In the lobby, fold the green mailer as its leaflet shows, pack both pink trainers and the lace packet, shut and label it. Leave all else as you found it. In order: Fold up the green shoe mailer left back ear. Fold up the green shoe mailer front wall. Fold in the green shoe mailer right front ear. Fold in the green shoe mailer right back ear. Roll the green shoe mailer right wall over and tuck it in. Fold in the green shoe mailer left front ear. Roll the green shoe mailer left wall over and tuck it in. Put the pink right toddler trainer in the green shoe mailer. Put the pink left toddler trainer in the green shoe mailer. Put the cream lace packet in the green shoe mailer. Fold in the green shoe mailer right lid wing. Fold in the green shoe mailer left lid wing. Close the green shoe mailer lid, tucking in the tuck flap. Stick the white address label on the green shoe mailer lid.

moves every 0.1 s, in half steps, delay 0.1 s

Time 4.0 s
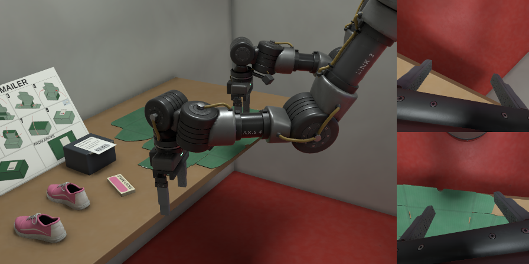C525 R529649596500600500472500404110e606608595 L481648484500600500472500404110e554601480

hold
B500500496
B500500486
B500500471
R502500503 L501498504 B500500458
B500500446
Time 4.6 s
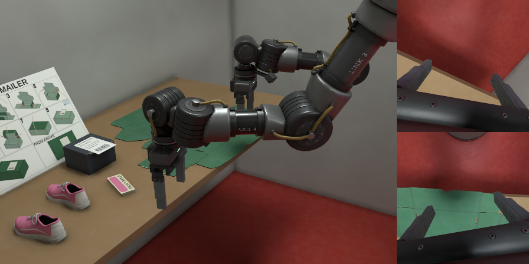C525 R533648602500600500467500406110e609608596 L479648493500600500467500406110e552601483

L501498504 B500500436
R501500502 L499500503 B500500430
R501500502 B500500428
L500500500 B500500426
B500500430
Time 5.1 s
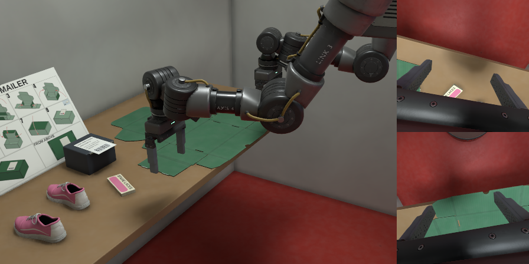C525 R556649625500600500444500417110e626608601 L475648534500600500444500417110e544601504

B500500435
B500500443
L501500497 B500500452
B500500466
B500500480
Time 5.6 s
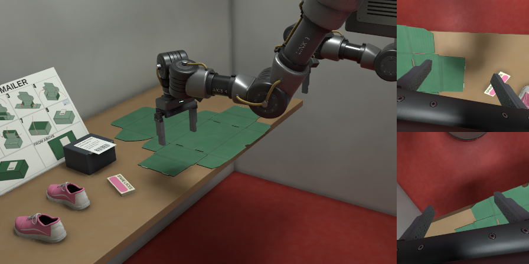C525 R579649640500600500427500431110e643608601 L481648568500600500427500431110e541601526

R498500497 L498500497 B502500492
R496500498 L497500495 B510500499
B522500501
R495502503 B536500501
L496506508 B548500501
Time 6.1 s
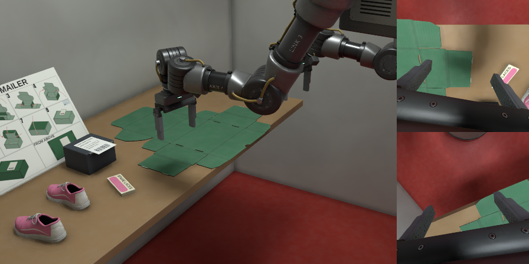C525 R578648645500600500426500433110e643608604 L478647575500600500426500433110e538601532

B556500501
B560500500
B559500500
B557500500
B551500500
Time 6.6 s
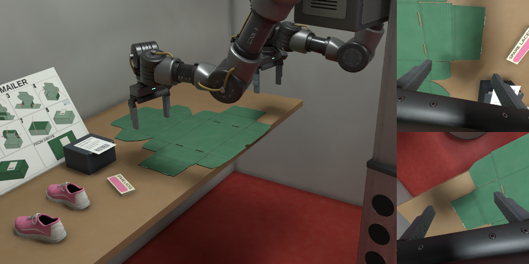C525 R556649669500600500426500433110e623608626 L456648599500600500426500433110e519601554

B541500500
R502498499 B528500500
B514500500
B504500507
B499500523
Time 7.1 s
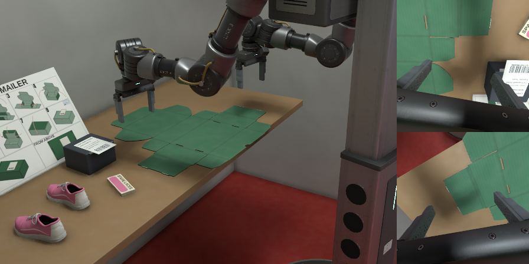C525 R545649681500600500426500433110e610608640 L445648611500600500426500433110e506601569

B499500541
R494500499 L496502498 B500500553
L494504499 B500500558
B500500553
B500500540
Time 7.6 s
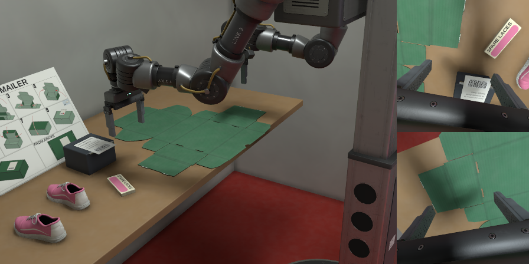C525 R526649670500600500439500421110e599608641 L440648583500600500439500421110e506601554

B500500522
hold
R503502505 L500500507
hold
R500500500
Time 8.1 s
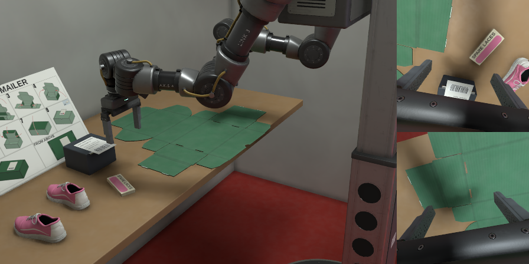C525 R521649665500600500443500418110e593608640 L440648575500600500443500418110e508601547

hold
hold
hold
hold
hold
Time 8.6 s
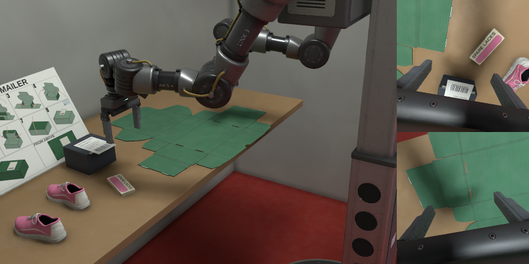C525 R521649665500600500443500418110e593608640 L440648575500600500443500418110e508601547

L498498504501502502500
L495494513501506504500
L490486528502514506500
L486480543502522511500
L482474559503528515500
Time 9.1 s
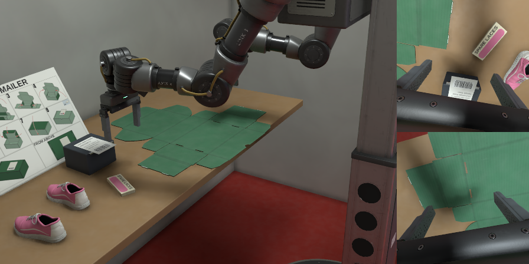C525 R521648665500600500443500418110e593608640 L438646578497600501438499422110e507600548

L481468571502536518500
L481460586504542519500
L488454598503548522500
L491448611504556527500
L498446618502562528500
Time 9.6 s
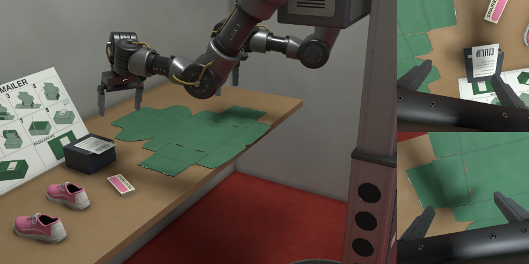C525 R521649665500600500443500418110e593608640 L434636599481598507416487448110e502596552

L507444624503568529500
L515440628502572530500
L524440627500574532500
L532438624499576534500e460458520
L538436619502578535500e455454516
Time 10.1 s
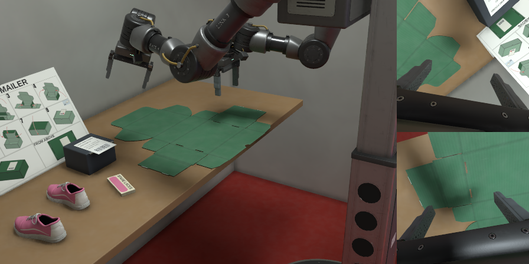C525 R521649665500600500443500418110e593608640 L437622630465591524407463503110e494589557

L540436608501578533500e447448512
L541438595501576533500e444440510
L544446579499574530500e442434504
L550456563495576528500e441428499
L554470543490576524500e441422499
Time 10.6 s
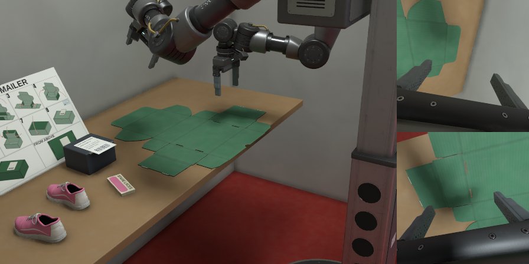C525 R521649665500600500443500418110e593608640 L448608654464580547442441556110e482575560

L554484526486574522500e446420499
L550494509481572518500e450414501
L542500493475570517500e455410502
L531506474473566516500e461410503
L519510458470562513500e466410499
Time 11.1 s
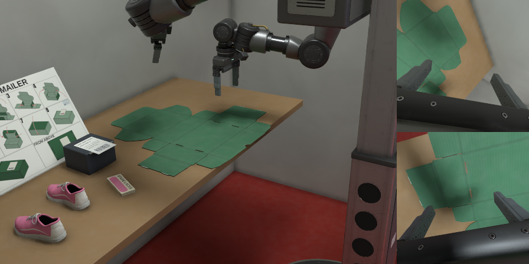C525 R521649665500600500443500418110e593608640 L460605658480583552497447585110e469555561

L506512442468556510500e470410499
L493512430466548507500e475412495
L483510419466542504500e479418495
L476506412468536503500e482420491
L469502409468532500500e486426490
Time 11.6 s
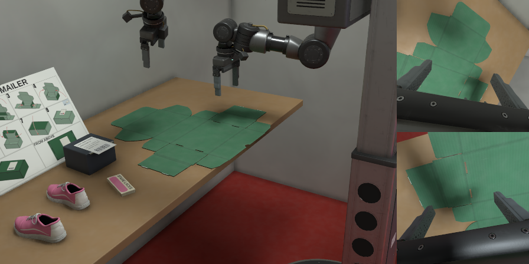C525 R521649665500600500443500418110e593608640 L459608642493594533539472588110e462534560

L466496409470524499500e489436491
L464492413472518498500e494438492
L468490418474514498500e496446491
L472486427479512498500e496452491
L476486434482510498500e499458491
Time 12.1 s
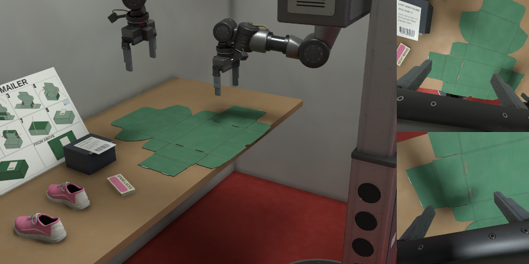C525 R521649665500600500443500418110e593608640 L451607620497599511555492583110e459518557

L478486447486506497500e499468491
L483490458488504496500e501480497
L490492471491502497500e501482497
L494494485
L498498494
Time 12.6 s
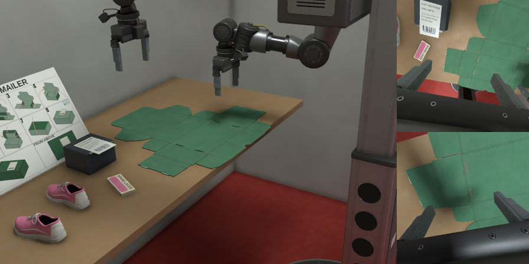C525 R521649665500600500443500418110e593608640 L447605609500600500559500581110e459510554

hold
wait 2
R498498501
R491494504504496502500
R477486509510490508500
R460476516516482513500
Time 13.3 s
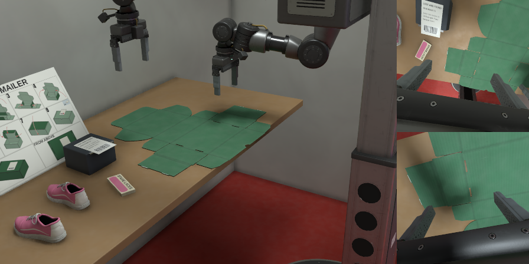C525 R520648666499600502445501417110e593608641 L446604609500600500558500581110e459510554

R444464521523474516500
R428452523528466520500
R414440520535460522500
R407432513539452524500
R403426504543444527500
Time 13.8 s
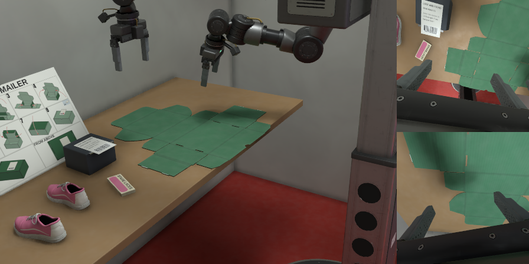C525 R503637671480595522468515407110e589605650 L446604609500600500558500581110e459510554

R399422491544436528500
R406426477546432524500
R418436462546426522500
R433450452547420516500e481444586
R455470446546416510500e484438589
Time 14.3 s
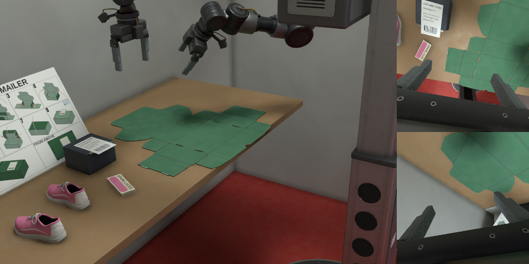C525 R480619666445576535515550415110e583596668 L446604609500600500558500581110e459510554

R478490447546414503500e486428592
R496502452547406494500e486418592
R509496464550402488500e483400592
R522490482549402483500e482388587
R537490501549406479500e485380581
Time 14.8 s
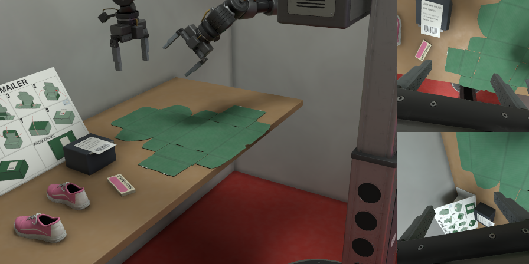C525 R477616655427567512563574475110e578576691 L446604609500600500558500581110e459510554

R554496521545414474500e491380572
R573498542542422469500e498376564
R591500561537430462500e507380556
R604498577534440457500e513386547
R613494587530448455500e518388541
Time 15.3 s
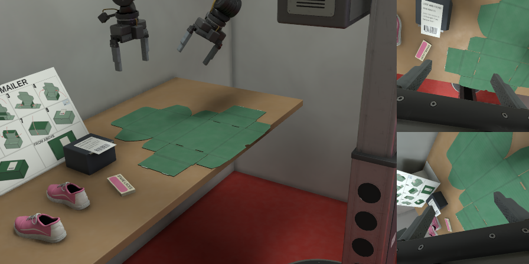C525 R493616664445583494571551548110e577547708 L446604609500600500559500581110e459510554

R616488590524458457500e523392533
R617480589519466458500e528404527
R613474583515474458500e529414521
R607472574510480462500e526424513
R594470562508484465500e525440512
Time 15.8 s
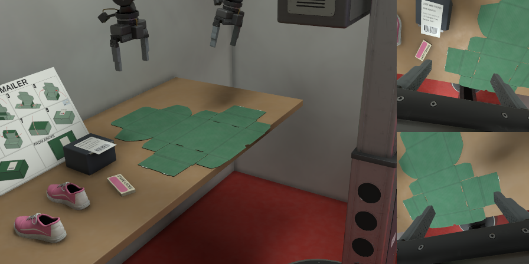C525 R522611685478598497563516576110e584523717 L446604609500600500558500581110e459509554

R581470551505488472500e521452505
R565474538504492478500e518460505
R551480528502496482500e515468504
R532486519501498487500e504480499
R516494509 L500500500
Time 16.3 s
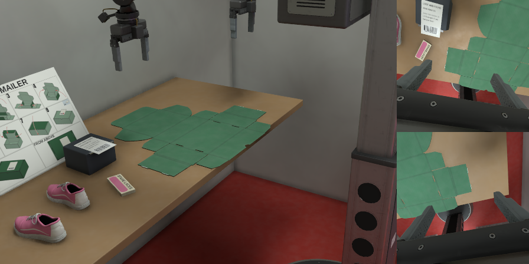C525 R539605696498600500559501581110e590511719 L446604609500600500559500581110e459509554

hold
hold
hold
R500502500 L500502500
R500508500e500508500 L500508500e500508500
R500520500e500518500 L502520499e500520500
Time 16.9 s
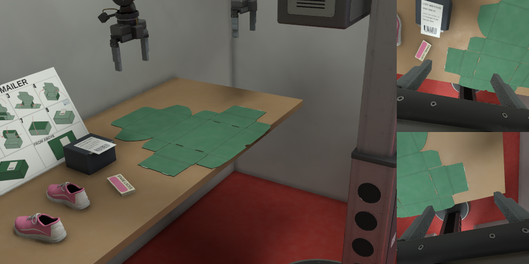C525 R540605697500600500559500581110e590510719 L446605609500600500558500581110e459510554

R500530500e500530500 L502530499e500530500
R500538500e500540500 L500540500e500538500
R500548500e500548500 L498548501e500548500
R500558500e497554499 L500558500e501556502
R500556500e497554499 L500556500e500554500
